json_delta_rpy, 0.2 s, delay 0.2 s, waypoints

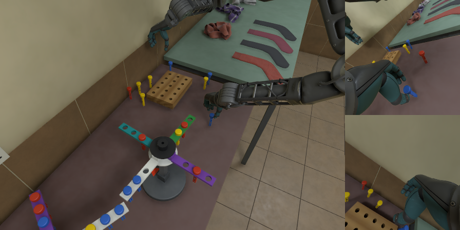R 282 -209 248, 0 0 -100, 57 -82 0, 60, tips 15 9 124, 21 84 125, 4 84 125, -12 85 122. L 194 167 98, 0 0 -100, 15 99 0, 36, tips 15 -22 124, 24 -72 126, 6 -72 126, -10 -40 66. Base. Camera 669 667 797, -32 -59 -74, -89 46 2

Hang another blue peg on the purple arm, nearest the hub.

{"right": {"position": {"x": -0.2, "y": -0.2, "z": -0.7}, "thumb": {"thumb_x": 0.6, "thumb_y": -0.3, "thumb_z": 0.1}, "index": {"index_x": 0.0, "index_y": 0.0, "index_z": -0.1}, "middle": {"middle_x": 0.0, "middle_y": 1.0, "middle_z": -0.7}, "ring": {"ring_x": 0.0, "ring_y": -0.2, "ring_z": 0.0}}, "left": {"position": {"x": -0.3, "y": -0.5, "z": -17.5}, "thumb": {"thumb_x": 0.1, "thumb_y": 0.1, "thumb_z": 0.0}, "index": {"index_x": 0.0, "index_y": -0.1, "index_z": 0.0}, "middle": {"middle_x": 0.0, "middle_y": -0.1, "middle_z": 0.0}, "ring": {"ring_x": 0.0, "ring_y": 0.0, "ring_z": 0.1}}}
